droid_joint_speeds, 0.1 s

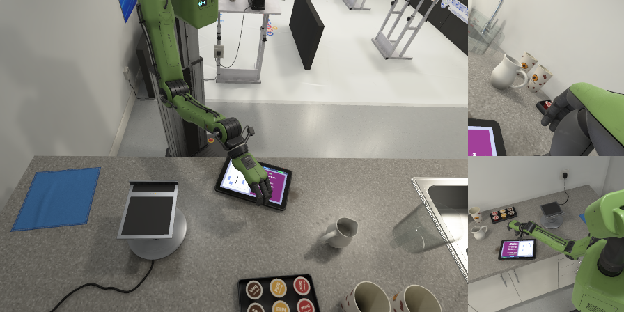R joints 22 15 81 -45 14, 676 -301 1000, 38 -10 -92, 90 -20 39, 44, tips 15 17 124, 21 76 125, 4 76 125, -12 77 122. Torso joints 851. Camera 849 -652 1674, -39 47 -79, 73 68 5

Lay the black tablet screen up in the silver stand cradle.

[0.26, 0.00, -0.86, 0.58, -0.03, 0.54, 0.000, 0.000, 0.000, 0.000, 0.000, 0.000, 0.000, 0.000, 0.000, 0.000, 0.000, 0.000, 0.000]
